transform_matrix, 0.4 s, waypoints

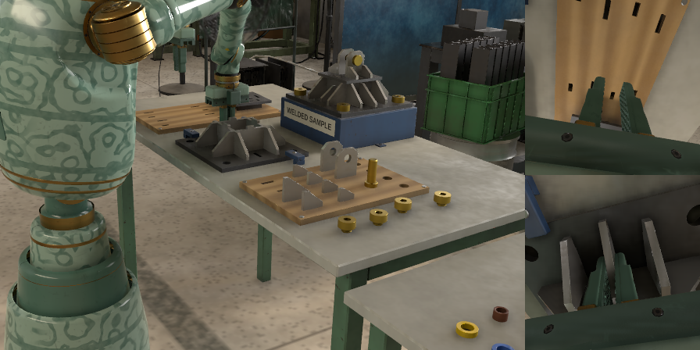R 468 59 860, 0 -1 -100, 100 0 0, 8. L 457 328 981, 0 0 -100, 0 100 0, 20. Base. Camera -385 -1453 1376, 51 79 -35, 85 -53 2
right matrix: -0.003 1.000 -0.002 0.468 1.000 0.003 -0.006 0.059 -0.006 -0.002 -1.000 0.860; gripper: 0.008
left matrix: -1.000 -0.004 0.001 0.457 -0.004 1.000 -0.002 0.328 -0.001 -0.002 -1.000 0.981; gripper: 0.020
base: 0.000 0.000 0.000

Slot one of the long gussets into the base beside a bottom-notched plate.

right matrix: -0.003 1.000 -0.001 0.467 1.000 0.003 -0.006 0.059 -0.006 -0.001 -1.000 0.856; gripper: 0.020
left matrix: -1.000 -0.004 0.001 0.456 -0.004 1.000 -0.002 0.328 -0.001 -0.002 -1.000 0.981
